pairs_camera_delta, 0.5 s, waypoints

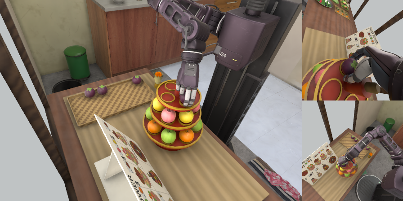R 121 -12 616, -4 68 73, -16 72 -68, 50, tips 11 6 105, 20 68 105, 5 69 106, -9 35 48, -18 34 44. Base. Camera 659, 6 -74 -67

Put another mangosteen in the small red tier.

position x=+1 y=-9 z=-11 rotation rx=-0.1 ry=-0.1 rz=+0.1 grip=+9 thumb thumb_x=+1 thumb_y=-3 thumb_z=+0 index index_x=+0 index_y=+6 index_z=+0 middle middle_x=+0 middle_y=+7 middle_z=+0 ring ring_x=+0 ring_y=+0 ring_z=+4 little little_x=+1 little_y=-2 little_z=+4
